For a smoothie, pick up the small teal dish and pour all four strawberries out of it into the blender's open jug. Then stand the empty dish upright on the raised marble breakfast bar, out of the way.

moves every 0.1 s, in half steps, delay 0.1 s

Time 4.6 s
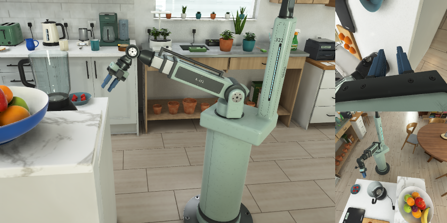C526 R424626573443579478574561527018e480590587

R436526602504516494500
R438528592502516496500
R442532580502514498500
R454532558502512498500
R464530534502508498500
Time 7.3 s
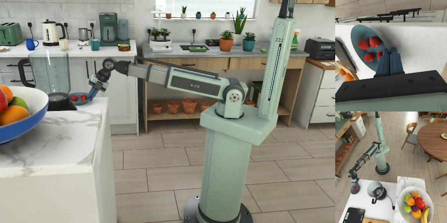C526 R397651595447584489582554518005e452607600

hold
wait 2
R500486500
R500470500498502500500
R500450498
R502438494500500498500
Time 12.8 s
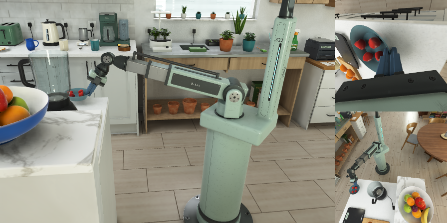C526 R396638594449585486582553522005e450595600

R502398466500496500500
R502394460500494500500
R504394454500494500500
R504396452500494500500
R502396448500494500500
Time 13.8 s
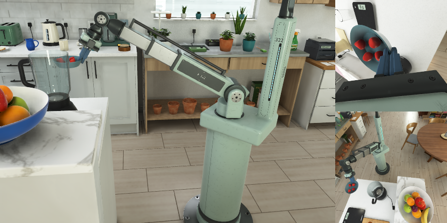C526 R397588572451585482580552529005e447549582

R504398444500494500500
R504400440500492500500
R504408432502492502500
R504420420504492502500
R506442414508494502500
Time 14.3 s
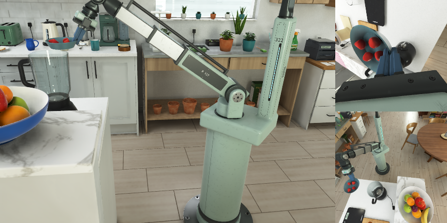C526 R398563556452586480578552535005e446527568

R506458410510494502500
R504478418510494502500
R504488434508494502500
R504496452506496502500
R504500464504498502500
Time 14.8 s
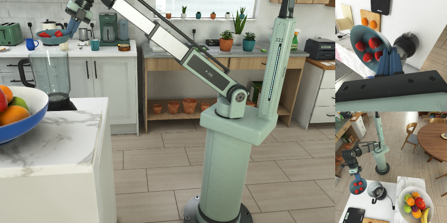C526 R399556536452587485576549543005e446521549

R502500484502500502500
hold
R500498500500500502500
hold
hold
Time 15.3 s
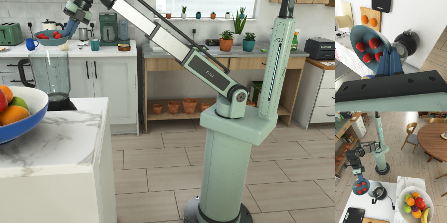C526 R400556533452586487575549544005e447521546

R500498500506500502500
R500494498514500504500
R502490496522500504500
R502488494528500506500
R502486490534500506500
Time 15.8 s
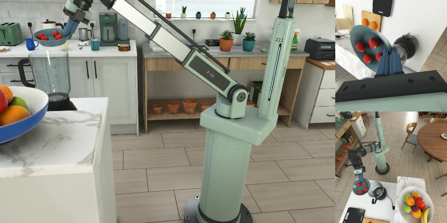C526 R400554532450586499574544551005e448520539

R502486488536500508500
R502486486538500508500
R504486484538500506500
R504486478538500506500
R504488476536500506500
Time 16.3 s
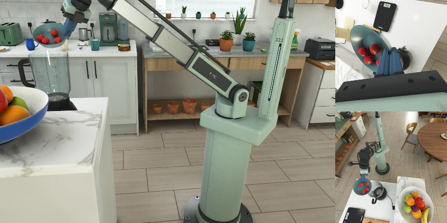C526 R401551529446580525573530562005e450520521

R504492476534500506500
R504492476532498506500
R504494476530498506500
R504498474528500506500
R504500474528500506500
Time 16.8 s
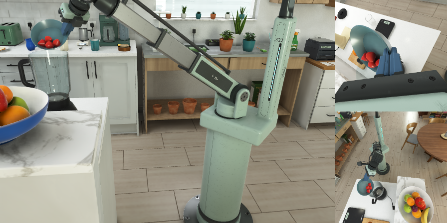C526 R402550522442566548571512569005e453525505

R504500476528500506500
R504502478526500506500
R502504478526500506500
R504500480524500504500
R504500480524500504500
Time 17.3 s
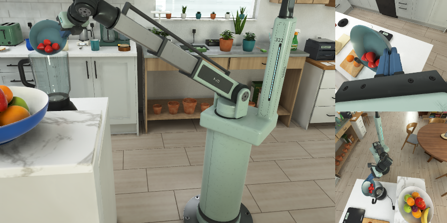C526 R402550516440551562571498570005e455534493

R504498482526500504500
R502498482526500506500
R502494482526500506500
R502494482526500506500
R504492480528500504500
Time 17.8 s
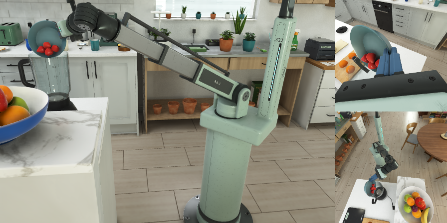C526 R403550512439535571571486569005e456542484

R504492478528500504500
R504494478528500504500
R504496480526500506500
R502496484522500504500
R502498488516500504500
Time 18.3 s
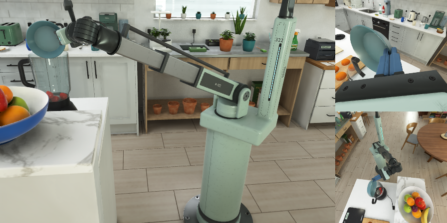C526 R404548507438515577572473564005e457551477

hold
hold
hold
R500498500
hold
R502490498496500500500
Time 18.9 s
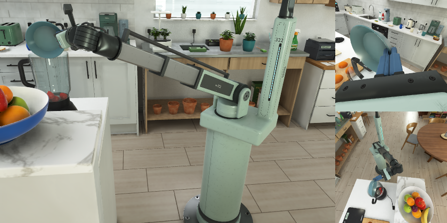C526 R404548506438510577572470562005e457552476

R504480498488500500500
R508468494478498500500
R512464490472498500500
R520468482468498500500
R526480474464496500500
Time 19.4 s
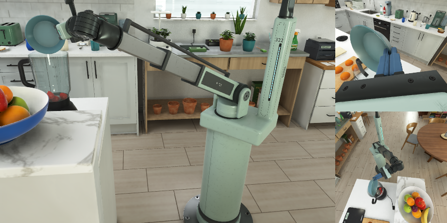C526 R407541503437525573571482568005e460538476

R534494466462494500500
R538504460462492500500
R542510458462492498500
R542516456462492498500
R542520454460492498500
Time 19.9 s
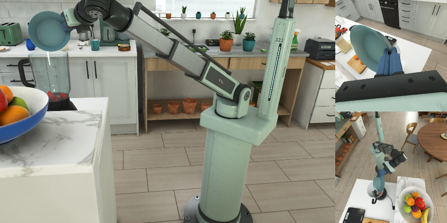C526 R415542495433546559567503574005e470527476

R540526454462490496500
R540530456462490494500
R538536456464488494500
R538542456464488494500
R536546456464490492500
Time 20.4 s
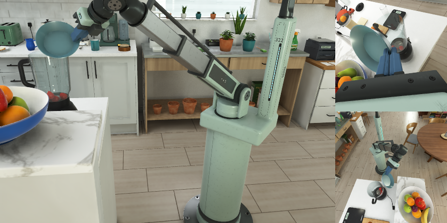C526 R426551482432566531560528575005e480526479

R536550456464490490500
R536556456464488488500
R536562458464488488500
R534566456464488486500
R534570456464488484500
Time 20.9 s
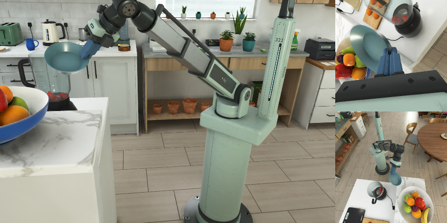C526 R434564472437577504557543570005e486534485

R532572456466488484500
R530574456466488484500
R528576452466488482500
R520576448468490482500
R510574446472492482500
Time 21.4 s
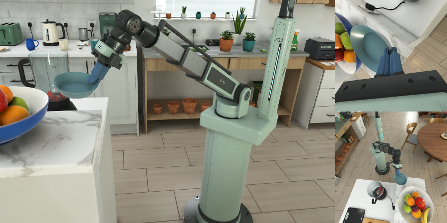C526 R442583460450583474558554561005e486549490

R488562446482494484500
R470544454492496488500
R462532460500498494500
R466524472502500496500
R478516482502500498500
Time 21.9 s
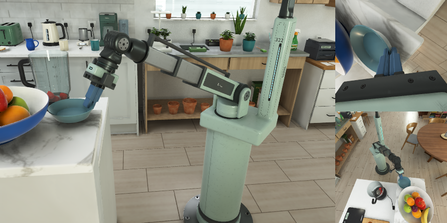C526 R437596448460584464562554558005e475558483

R488512492
R498506498
hold
hold
hold
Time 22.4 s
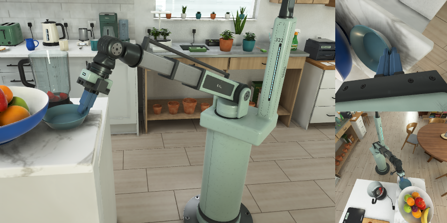C526 R435598446461585465562552558005e474560482

R500500500
R500504500
R500508500
R500500500
hold
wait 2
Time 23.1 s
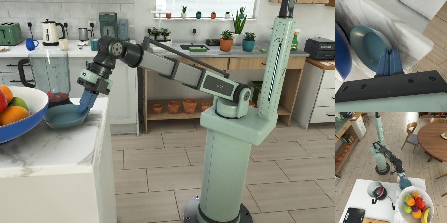C526 R435598446461585465562552558005e474560482

hold
hold
R500500500500500500510
R500500500500500500509
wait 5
R502494504
R506486506500500500505
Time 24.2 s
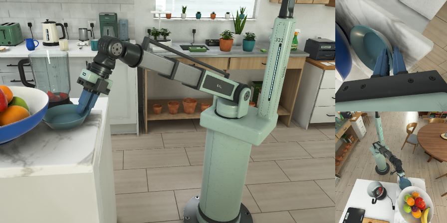C526 R435598446461585465562553558014e474559482

R512472512
R518462516500500500540
R526446524496500502540
R532434530494500506540
R542432540490500512540
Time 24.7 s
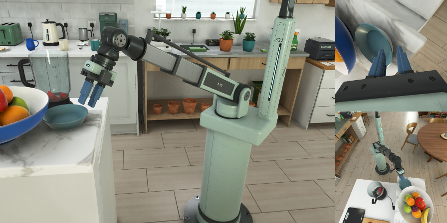C526 R439589450460584463562554557036e480551487

R550438546488500514540
R552450548486500514540
R546462542488500512536
R538470534490500512500
R528480524492500508500
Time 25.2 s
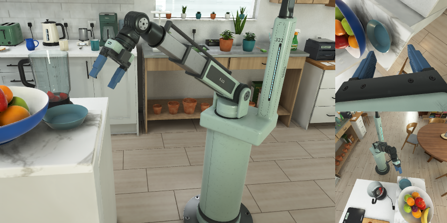C526 R451575461451575455555566551081e496546502

R516488514
hold
R500500500
hold
hold
